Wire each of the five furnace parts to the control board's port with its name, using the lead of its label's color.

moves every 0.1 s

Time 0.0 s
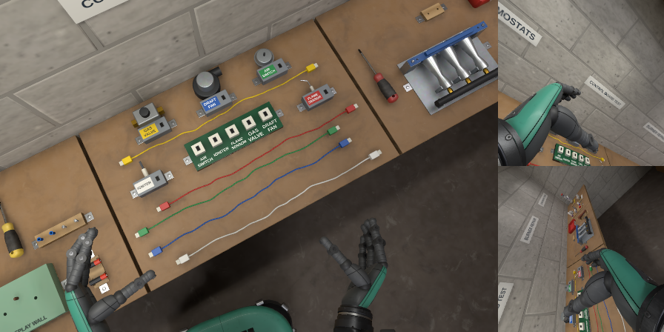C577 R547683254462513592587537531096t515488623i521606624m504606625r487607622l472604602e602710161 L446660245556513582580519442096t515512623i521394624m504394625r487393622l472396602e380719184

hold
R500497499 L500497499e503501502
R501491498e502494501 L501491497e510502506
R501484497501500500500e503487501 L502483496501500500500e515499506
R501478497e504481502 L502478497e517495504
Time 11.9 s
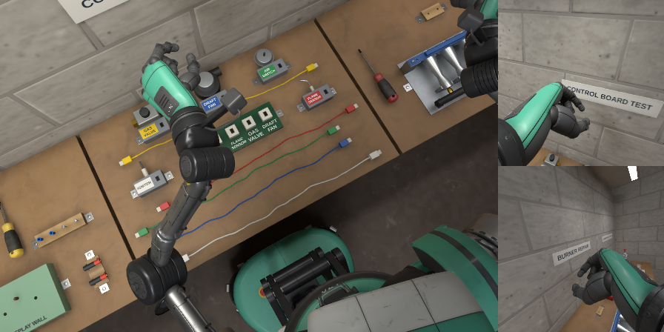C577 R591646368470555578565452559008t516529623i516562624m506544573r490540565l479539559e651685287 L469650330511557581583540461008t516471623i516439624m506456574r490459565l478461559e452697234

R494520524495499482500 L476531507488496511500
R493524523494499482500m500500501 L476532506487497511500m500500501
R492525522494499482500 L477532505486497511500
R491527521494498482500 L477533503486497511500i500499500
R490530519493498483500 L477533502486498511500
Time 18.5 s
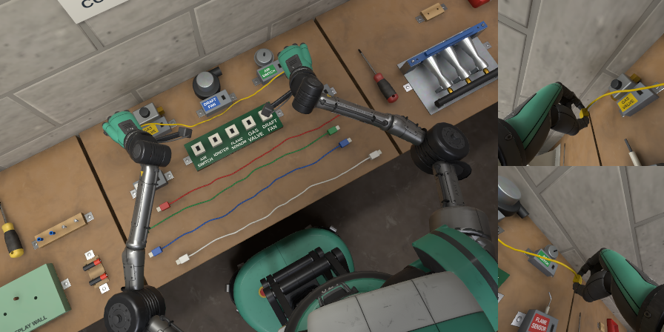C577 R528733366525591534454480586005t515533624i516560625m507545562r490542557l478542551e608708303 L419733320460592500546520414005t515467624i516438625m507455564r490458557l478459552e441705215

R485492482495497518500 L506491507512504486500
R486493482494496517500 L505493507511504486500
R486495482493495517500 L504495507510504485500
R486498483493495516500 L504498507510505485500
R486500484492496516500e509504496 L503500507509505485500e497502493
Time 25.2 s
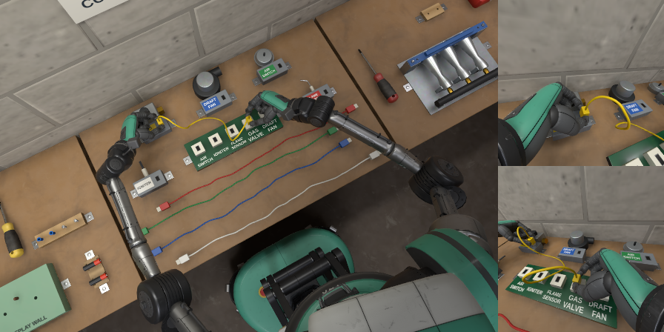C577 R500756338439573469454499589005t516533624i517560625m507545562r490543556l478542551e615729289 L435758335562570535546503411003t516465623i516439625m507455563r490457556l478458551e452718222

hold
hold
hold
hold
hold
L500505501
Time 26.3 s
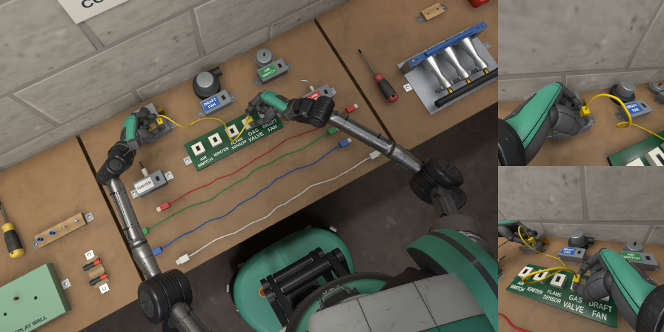C577 R500756338439573469454499589005t516533624i517560625m507545562r490543556l478542551e615729289 L435758335562570535546504411003t517465624i516439625m507455562r490457555l478458551e453718223

hold
hold
hold
hold
hold
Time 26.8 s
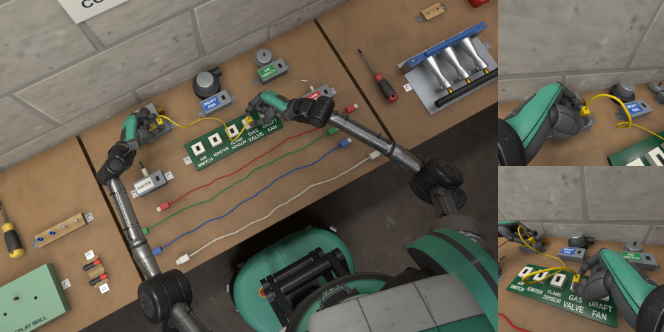C577 R500756338439573469454499589005t516533624i517560625m507545562r490543556l478542551e615729289 L435758335562570535546504411003t517465624i516439625m507455562r490457555l478458551e453718222

hold
hold
Lt501465482
hold
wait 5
Lt500465482i507535480
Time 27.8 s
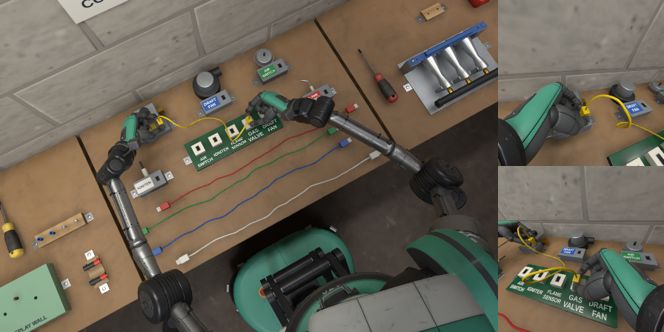C577 R500756338439573469454499589005t516533624i517560625m507545562r490543556l478542551e615729289 L435758335562570535546504411003t517465624i516439625m507455562r490457555l478458551e452718222

hold
hold
hold
Rt500514495
hold
hold
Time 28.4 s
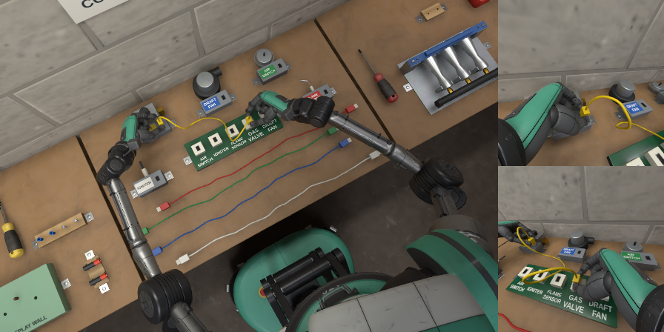C577 R500756338439573469454499589005t516533624i517560625m507545562r490543556l478542551e615729289 L435758335562570535546504411003t517465624i516439625m507455562r490457555l478458551e452718222

L500507501501500501500
L500508500502500502500
L500508500503500502500
L500508501502500502500
L500508501501500501500t499465482
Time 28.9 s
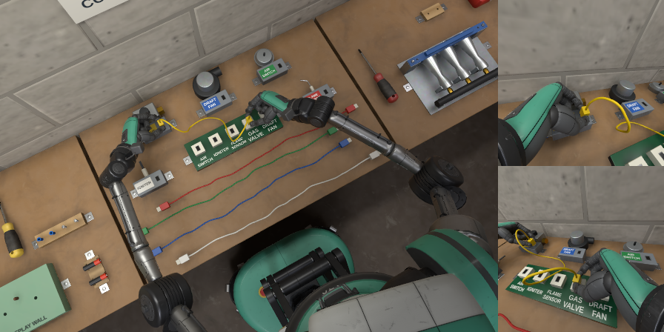C577 R500756338439573469454499589005t516533624i517560625m507545562r490543556l478542551e615729289 L435759335560570538546509411003t517465624i516439625m507455562r490457556l478458551e453721220

hold
hold
hold
R499504500t500510497i501488496 L500504501t498473488i505528487
R500502500t500504499i500496499 L500502501t499490497i502510497
R500501500t500499500i500501500 L500501501t500501500i501500500
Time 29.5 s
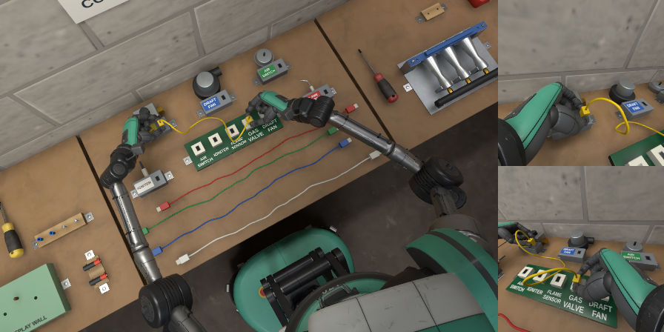C577 R500756338439573469454499589006t516532624i516561625m507545562r490543556l478542551e615729289 L435759335560570538546509411004t517466624i516439625m507455562r490457556l478458551e452721219

R500501500t500499500i500501500 Lt500501500i500499500
R500500500t500498500i500502500 L501500500t500501500i500498500
R499498500501499498500t500498500i500502500 L501498500498500502500t500501500i500497500
R498493499504499493500t500497500i500503500 L502492501494499507500t500503500i500496500e491491497
R496488499506500488500t500498500i500503500m500499502r500499501l500499501 L503485502490499512500i500496500
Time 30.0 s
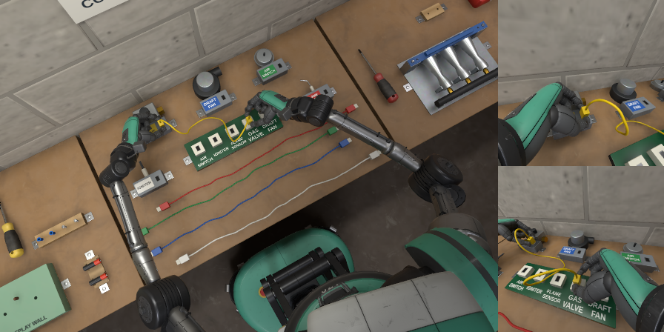C577 R500755338443577470453500588010t516529624i516564626m507545562r490543556l478542551e614728290 L435758335556575536546508411008t517469624i516436625m507455562r490457556l478458551e451720218

R497488499506500487500i499502500m500499506r500500503l500500503 L503485502490499512500m500500501
R498491499505500489500t499499500m500500507r500499504l500499504 L502489501492499510500t499503500i499500500m500501505r500501502l500501501
R498494499505500491500i499501500m500500506r500499503l501497504 L501492501493499509500m500502507r500502506l501502505
R497494500505500491500t499502501i499497500m500500507r500498507l501498506 L502492502493499509500t498498500i499500500m499501510r500503510l501503509
R497495499505499489500t500504501i500494500e490490509 L503493502491499510500t499496500i500503500
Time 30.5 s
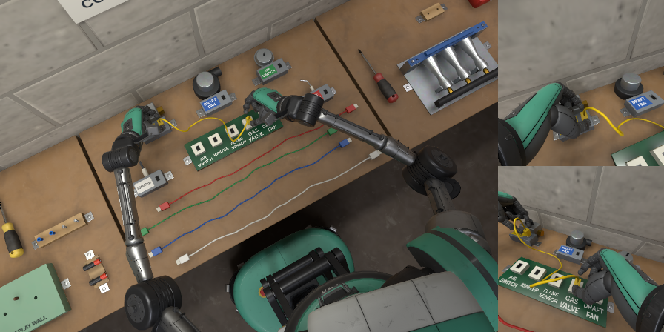C577 R499751338460589479453500588012t515528624i515566626m507544571r490541562l479539557e609724294 L436752335540589524547503412011t516472624i515434625m506457570r490459562l479460556e447714220

R498495499506499489500 L503494501491499511500
R499497499504500493500t500506500i501493500 L501496501494499507500t500497500
R499499499501500497500t500506500i501494500 Lt500497500i500503500
Rt500506500i501494500 Li500503500
Rt500506500i501494500 Lt500497500i500503500
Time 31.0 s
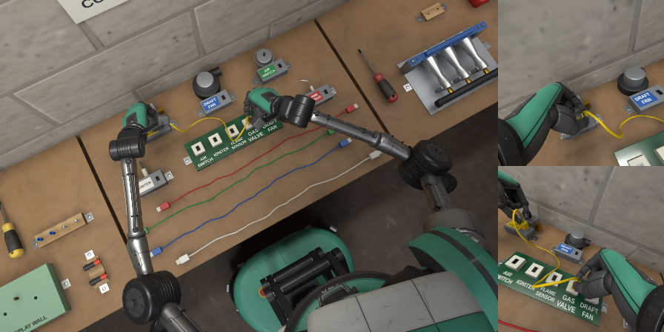C577 R499750338470594483452500588000t515536625i516556626m507544574r490541566l479539560e605721296 L436751336530594516548500412004t515467624i516438625m506457574r490460566l479461560e448710222

Rt500506499i501494499 Lt500497500i500504500
Rt500506499i501493498
Rt500508499i501493498 Lt499497500i500504500
Rt500505499i500497499 Lt499497500i500504500
Rt500509497i501490497m500500499r500500499l500500499 Lt500497500i501504500
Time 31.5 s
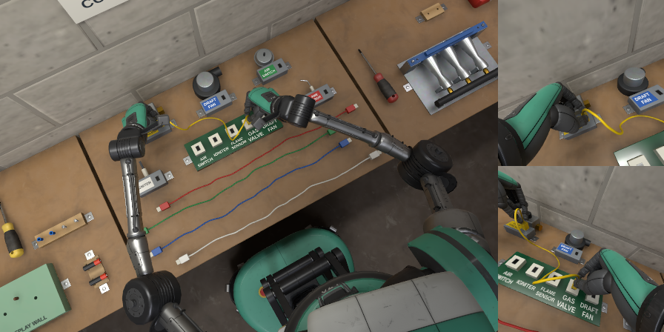C577 R499750338470594483452500588000t515540625i516555626m507544574r490541566l479539560e605721296 L436751336530594516547500412000t515463624i516443625m506457574r490460566l479461560e448710222

Rt501516494i503482494m500500497r500500497l501500497 Lt500497500i500504500
Rt502520492i504479491 Lt500496500i500504500
Ri503480492m500500497r500500497l501501497 Lt500496500i501505500
Rm500500497r500500497l501500497 Lt500495500i501506499
Rm500500497l500500498 Lt500493499i501507498
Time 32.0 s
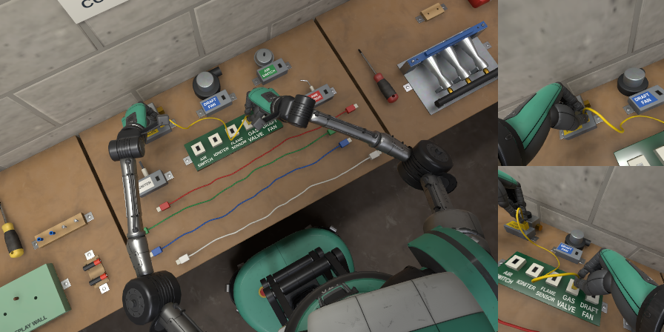C577 R499750338470594483452500588000t516541625i518551626m507544570r490541562l479540556e605721296 L436751336530594516547500412000t515462625i517446626m506457574r490460566l479461560e448710222

Rm500500497r500500497l500500498
Rm500500497l500500498 Lt501487496i502513496m501500498r500499498l500500498
Rm500500497r500501497l500501498 Lt502481493i504519493m501500497r500500497
Rm500500497l500501498 Lt502480492i504521492m500500497l501500497
Rm500500497r500501498 Lm500500497r500500497
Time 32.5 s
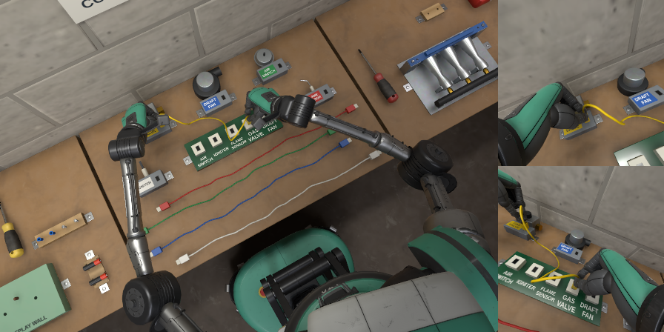C577 R499750338470594483452500588000t516541625i518551626m507544565r490541558l479540553e605721296 L436751336530594516547500412000t515460625i516448626m506457571r490460563l479461558e448710222

Rr499501498l500501499 Lm500500497r500500497l501499497
Rm500501498l500501499 Lm500500497r500500497
Rr499501499 Lt501479492m500500497r500500497l500500498
R501500500r500501499 L500503500m500500497r500500497l500500498
R501501500 L500504500m500500497l500500498
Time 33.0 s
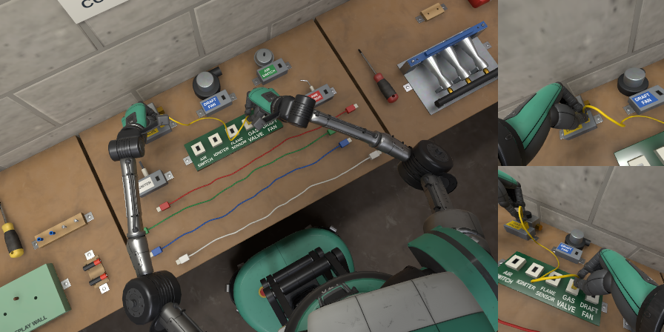C577 R499750338470594483452500588000t517541625i518551626m507545563r490542556l478542551e606721296 L436751336530594517547500412000t516461625i517449626m506457566r491460559l479460553e448710223

R501502500 L500505499m500500497r499499498l500499498
R501504500 L499507500m500499498
R500507500 L498510501m500499498l500499499
R500510501 L498512501m500499499r500499499l500499499
R500512501 L498515501
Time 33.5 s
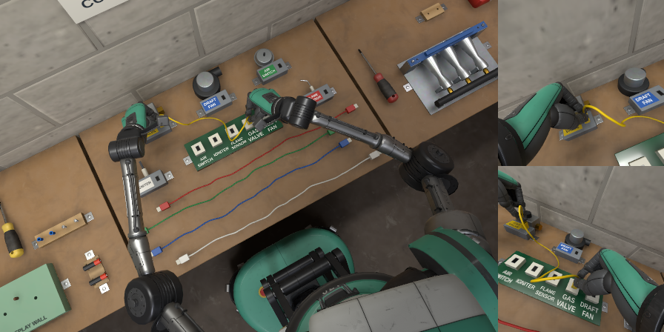C577 R499751338469594484452499588000t517541625i518551626m507545563r490543556l478542551e606721296 L436752336530594517547501412000t516461625i517449625m506455563r490459557l478459551e448711223

R500515501 L497518501r500499499l500499499
R499517501 L497520501498499501500r500498499
R499519501i502482492 L497523501t501477492i503518492
R499522501 L497526501
R499524502499500498500 L497528501
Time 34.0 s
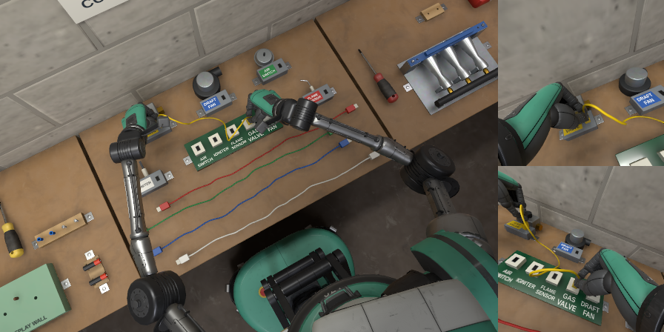C577 R499751337468593485452498588000t516541625i517550625m507545563r490543556l478542551e606722295 L435753336530594518548502412000t516460625i518449626m506455563r490457556l478458551e449711224

L497528502
hold
hold
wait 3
R499518504
R499514504
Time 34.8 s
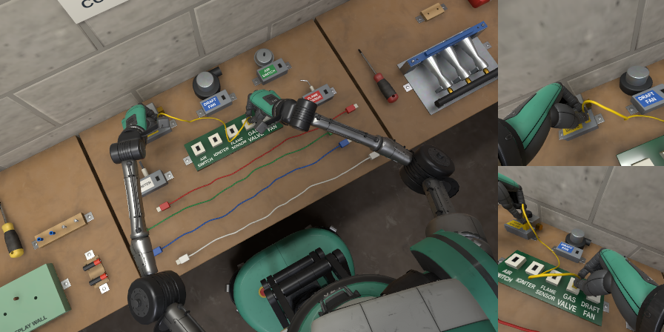C577 R499752337468594485452498588000t516541625i517550625m507545563r490543556l478542551e606722295 L435754336530594519548502412000t516460626i518450625m506455563r490457556l478458551e449711224

R498514505
R498516505
R499519505
R499523504
R500525503
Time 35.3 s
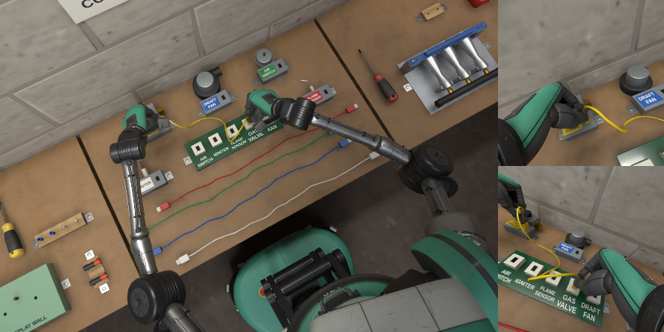C577 R499752338468593485452498588000t516541625i517550625m507545563r490543556l478542551e605722295 L435754336530594519548502412000t516461626i518449626m506455563r490457556l478458551e449711224

R501527502
hold
hold
hold
R500517503t500516494i503485494m500500501r500500501 L499514501t501481493i501516493m500500501r500500501l500500501
R500508502t499505498i501497498m500499505r500499504l501498502 L499507501t500493496i500505497m500501505r500501502
